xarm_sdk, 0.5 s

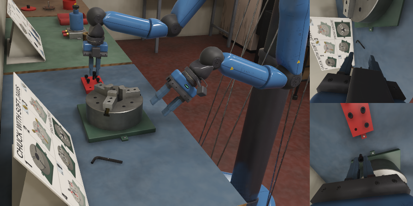R 633 -165 134, 7 3 -100, -100 5 -7, 15. L 473 217 168, 72 0 -70, -69 14 -71, 48. Base. Camera 783 1073 685, -28 -83 -49, -95 29 6
right.set_servo_cartesian([633.2, -164.6, 133.7, -176.1, 2.0, -93.0])
right.set_gripper_position(139)
left.set_servo_cartesian([472.7, 217.3, 167.6, -134.6, 5.8, -95.6])
left.set_gripper_position(433)
base.move(0.0, 0.0, 0.0)

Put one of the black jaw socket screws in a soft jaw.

right.set_servo_cartesian([622.0, -43.6, 205.8, -172.7, 6.6, -105.0])
right.set_gripper_position(0)
left.set_servo_cartesian([472.8, 217.2, 167.5, -134.6, 5.8, -95.7])
base.move(0.0, 0.1, 0.0)
